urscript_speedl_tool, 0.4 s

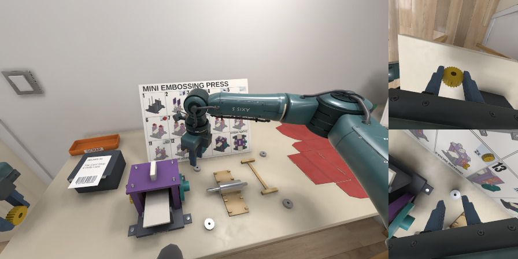R 7 365 348, 0 100 0, 48 0 87, 34. L -422 355 159, 0 100 1, -19 -1 98, 37. Base. Head -8 35. Camera 1305, 0 57 82, 100 0 0

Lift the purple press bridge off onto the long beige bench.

speedl(in_tool([0.023, -0.105, -0.212, 0.01, 0.00, 0.91]), a=5) # right
rq_move(175) # right
speedl(in_tool([0.000, 0.000, 0.000, 0.00, 0.00, 0.00]), a=5) # left
rq_move(254) # left
set_base([0.000, 0.000, 0.000])
set_head([0.00, 0.00])
